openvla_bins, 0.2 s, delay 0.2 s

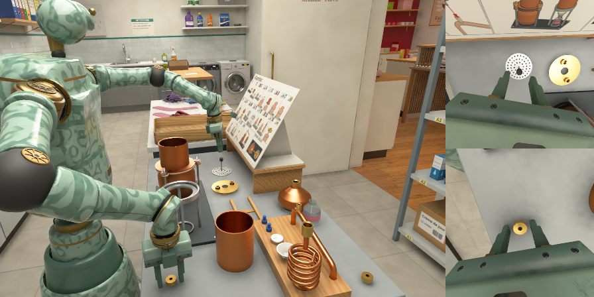R -131 328 722, 2 93 37, 95 -14 29, 42. L -10 -5 1281, 18 92 35, -5 37 -93, 40. Base. Camera 582, -3 -93 -36

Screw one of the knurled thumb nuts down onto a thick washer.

128 128 128 128 128 128 0 128 128 128 128 128 128 93 128 128 128
